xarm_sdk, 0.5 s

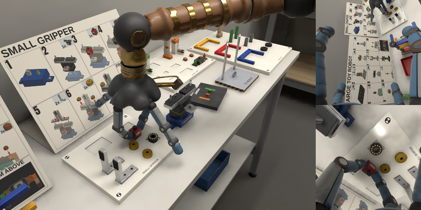R 736 4 893, 6 0 -100, -6 100 0, 24, tips 0 -20 179, 145 0 159, 0 23 179, -145 0 158. L 659 499 1186, 51 -70 -50, -86 -48 -19, 195, tips 0 110 179, 110 0 179, 0 -110 179, -110 0 179. Camera 296 391 1387, 55 -60 -58, -75 -67 -1
right.set_servo_cartesian([735.5, 4.4, 892.7, -179.9, 3.4, -176.6])
right.set_gripper_position(103)
right.move_thumb(0.0, -20.4, 178.6)
right.move_index(144.5, -0.1, 158.8)
right.move_middle(0.0, 22.9, 178.6)
right.move_ring(-145.0, 0.2, 158.5)
left.set_servo_cartesian([658.5, 498.7, 1185.6, -159.6, -57.6, -78.0])
left.set_gripper_position(850)
left.move_thumb(0.0, 109.8, 178.8)
left.move_index(109.9, 0.0, 178.8)
left.move_middle(0.0, -109.9, 178.8)
left.move_ring(-109.9, 0.0, 178.8)

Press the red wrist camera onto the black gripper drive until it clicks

right.set_servo_cartesian([721.2, -11.0, 958.8, -179.9, 3.4, -176.6])
right.set_gripper_position(33)
right.move_thumb(0.0, -7.4, 170.6)
right.move_index(128.8, -0.1, 169.8)
right.move_middle(0.0, 4.6, 167.6)
right.move_ring(-128.9, 0.2, 169.9)
left.set_servo_cartesian([658.7, 498.9, 1185.5, -159.5, -57.6, -78.1])
